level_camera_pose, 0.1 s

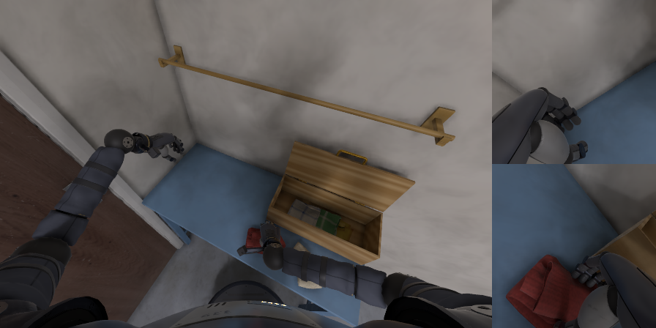R 76 812 232, 0 100 0, 3 0 100, 67, tips 15 6 124, 21 88 125, 4 88 125, -13 89 122, -28 90 109. L -273 558 479, 14 99 8, -45 14 -88, 24, tips 15 -27 124, 21 -66 125, 4 -66 126, -13 -66 122, -28 -69 109. Base. Head 0 52. Camera 836, 0 79 61, 100 0 0
R519703308500600500503500600067t500500500i500500500m500500500r500500500l500500500 L432639370514599508455514412024t500500500i500500500m500500500r500500500l500500500 B500500500 E500500

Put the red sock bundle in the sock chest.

R519704308500600500503500600067 Lt500501501
